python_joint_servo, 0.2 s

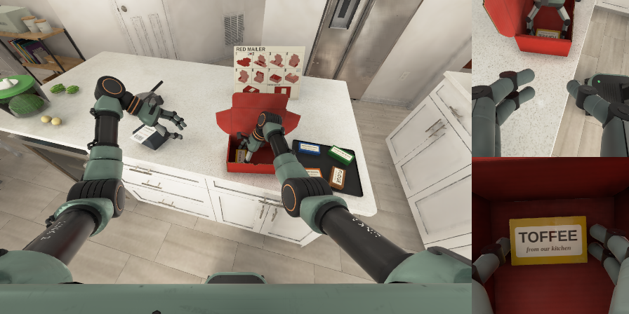R joints 46 -11 44 16 -86 10, 637 -31 24, 3 41 -91, 100 -5 1, 90, tips 0 -54 145, 12 53 147, -12 53 147. L joints 45 18 70 63 -110 15, 612 212 212, 4 -71 -71, -100 -4 -2, 37, tips 0 28 145, 12 -26 147, -12 -26 146. Torso joints 828. Base. Head 0 52. Camera 129 1 668, 62 0 -79, 0 -100 0
right.servo_j([0.799, -0.198, 0.774, 0.274, -1.497, 0.173])
right.gripper.move(0.090)
right.move_thumb(0.000, -0.054, 0.145)
right.move_index(0.012, 0.053, 0.147)
right.move_middle(-0.012, 0.053, 0.147)
left.servo_j([0.782, 0.310, 1.228, 1.094, -1.924, 0.264])
left.gripper.move(0.037)
left.move_thumb(0.000, 0.028, 0.145)
left.move_index(0.012, -0.026, 0.147)
left.move_middle(-0.012, -0.026, 0.146)
torso.move(0.828)
base.move(0.000, 0.000, 0.000)
head.move(-0.001, 0.906)

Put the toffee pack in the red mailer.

right.servo_j([0.809, -0.195, 0.750, 0.278, -1.490, 0.171])
right.gripper.move(0.093)
right.move_thumb(0.000, -0.055, 0.145)
right.move_index(0.012, 0.052, 0.147)
right.move_middle(-0.012, 0.057, 0.146)
left.servo_j([0.785, 0.309, 1.223, 1.092, -1.923, 0.262])
left.move_middle(-0.012, -0.026, 0.147)
